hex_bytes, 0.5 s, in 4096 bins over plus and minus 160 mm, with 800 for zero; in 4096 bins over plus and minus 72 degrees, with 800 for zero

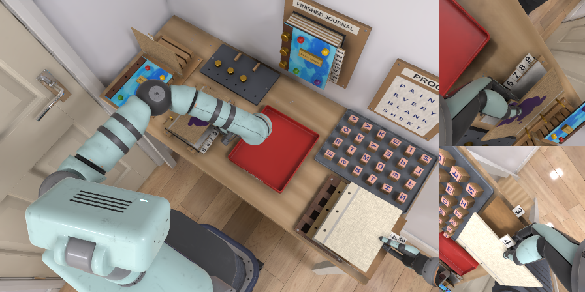R 308 948 91, -79 8 60, 6 100 -5, 0, tips 12 35 104, 20 45 104, 5 45 105. L -144 975 470, -80 11 60, -9 -99 7, 0, tips 12 -31 105, 20 -43 106, 6 -44 105. Base. Camera 1029, -12 92 36, 99 12 0

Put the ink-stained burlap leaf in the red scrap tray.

8018037FB800800800FFF7F67FD80C80080080080080080080082C7DA6B57FD7FFFFF8486B06D77CB8A67957EE89679D800800800
